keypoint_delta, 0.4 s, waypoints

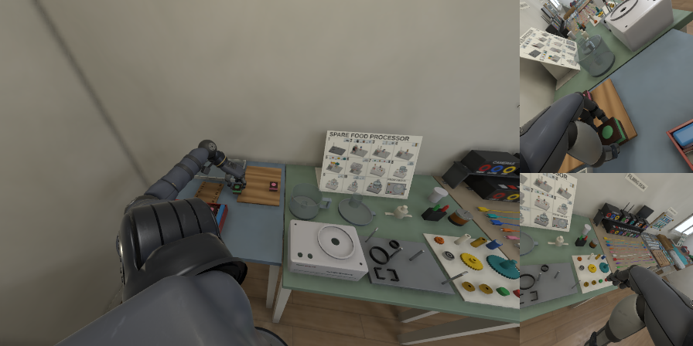R 489 307 78, 0 100 0, 81 0 59, 96, tips 15 -12 123, 21 106 124, 4 106 125, -13 107 122, -28 104 102. L -105 578 558, 0 100 0, -100 0 9, 21, tips 15 -21 125, 15 -72 125, 6 -44 68, -10 -41 61, -22 -40 55. Base. Head 54 41. Camera 659, 0 66 75, 100 0 0

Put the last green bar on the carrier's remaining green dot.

R500500500t500500500 L377486428515499498486499499t500495499i501505499m500500500r500500500l500500500 B500500500 E500500
